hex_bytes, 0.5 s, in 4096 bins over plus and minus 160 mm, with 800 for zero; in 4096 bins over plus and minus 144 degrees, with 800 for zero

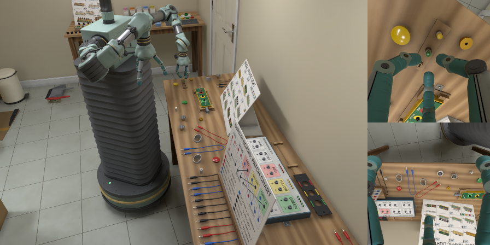R -193 614 1246, 0 100 0, 36 0 93, 142, tips 0 -82 147, 71 41 147, -71 41 147. L -37 946 1879, 0 100 0, 40 0 92, 27, tips 0 21 146, 19 -11 147, -19 -11 147. Base. Camera 1016, -2 58 81, 100 4 0

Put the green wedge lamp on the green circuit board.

8067FF7FE8008008000008008008008008008008008008007FD7FA8DA8047FA800CE1800800800800800800800800800800800800
